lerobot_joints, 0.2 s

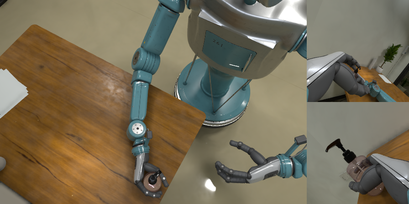R joints 62 7 -40 55 108 -18 5, 741 33 42, 14 98 -14, 99 -14 2, 22, tips 17 23 123, 21 66 124, 4 54 125. L joints 131 66 -127 110 33 20 131, 578 152 218, -9 -96 -26, -99 12 -12, 66, tips 15 -6 124, 21 -87 125, 4 -87 125. Torso joints 121. Camera 824 55 950, -35 -21 -91, -51 86 0
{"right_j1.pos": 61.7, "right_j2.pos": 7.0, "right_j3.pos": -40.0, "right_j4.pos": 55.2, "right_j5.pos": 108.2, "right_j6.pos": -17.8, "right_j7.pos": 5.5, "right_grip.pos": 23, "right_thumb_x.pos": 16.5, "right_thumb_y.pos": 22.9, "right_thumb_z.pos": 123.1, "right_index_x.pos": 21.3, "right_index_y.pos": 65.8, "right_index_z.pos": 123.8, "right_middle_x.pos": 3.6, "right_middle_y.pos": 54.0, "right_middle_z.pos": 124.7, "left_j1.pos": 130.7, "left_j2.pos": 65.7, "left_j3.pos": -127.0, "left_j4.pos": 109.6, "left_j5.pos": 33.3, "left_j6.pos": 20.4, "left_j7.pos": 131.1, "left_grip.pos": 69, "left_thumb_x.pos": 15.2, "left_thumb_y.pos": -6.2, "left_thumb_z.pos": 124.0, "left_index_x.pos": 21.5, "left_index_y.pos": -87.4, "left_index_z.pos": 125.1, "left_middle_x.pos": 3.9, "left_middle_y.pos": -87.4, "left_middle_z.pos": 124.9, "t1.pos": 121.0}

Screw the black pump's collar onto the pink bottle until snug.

{"right_j1.pos": 61.6, "right_j2.pos": 6.8, "right_j3.pos": -39.8, "right_j4.pos": 55.0, "right_j5.pos": 108.3, "right_j6.pos": -18.0, "right_j7.pos": 5.1, "right_grip.pos": 24, "right_thumb_x.pos": 16.5, "right_thumb_y.pos": 21.9, "right_thumb_z.pos": 123.1, "right_index_x.pos": 21.3, "right_index_y.pos": 66.8, "right_index_z.pos": 123.8, "right_middle_x.pos": 3.6, "right_middle_y.pos": 56.0, "right_middle_z.pos": 124.7, "left_j1.pos": 130.7, "left_j2.pos": 65.7, "left_j3.pos": -127.0, "left_j4.pos": 109.6, "left_j5.pos": 33.2, "left_j6.pos": 20.4, "left_j7.pos": 131.2, "left_grip.pos": 69, "left_thumb_x.pos": 15.2, "left_thumb_y.pos": -6.3, "left_thumb_z.pos": 124.1, "left_index_x.pos": 20.9, "left_index_y.pos": -87.9, "left_index_z.pos": 124.9, "left_middle_x.pos": 4.0, "left_middle_y.pos": -87.5, "left_middle_z.pos": 124.9, "t1.pos": 120.9}
